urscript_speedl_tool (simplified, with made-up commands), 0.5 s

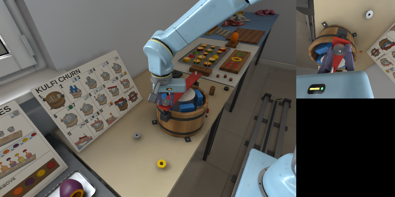R 27 366 443, 0 100 0, -100 0 10, 29. Base. Camera 564, -4 62 78, 100 6 0

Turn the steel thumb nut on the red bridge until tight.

speedl(in_tool([-0.024, -0.015, -0.001, 0.00, 0.00, 2.08]), a=5)
rq_move(187)
set_base([0.000, 0.000, 0.000])
